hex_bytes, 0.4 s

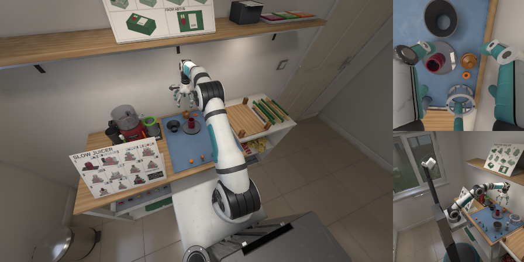R -86 630 772, -10 99 -5, 52 9 85, 125, tips 0 -72 146, 66 -21 146, 41 57 146, -41 57 147, -67 -22 146. Base. Head -20 52. Camera 856, 0 79 61, 100 0 0

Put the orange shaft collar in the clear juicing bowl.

884962ADA7427887E76268008807FB7598367FA79677A7FA8677787FA8A783E7FA800800800800800
